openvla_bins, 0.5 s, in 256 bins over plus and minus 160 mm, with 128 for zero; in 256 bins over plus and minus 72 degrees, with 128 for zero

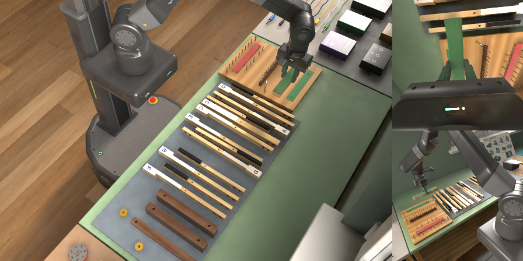R 330 -192 1495, 0 56 83, -81 -48 33, 29. Base. Camera 1258, -1 -56 -83

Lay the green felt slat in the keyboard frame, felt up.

176 107 160 128 128 128 1 128 128 128
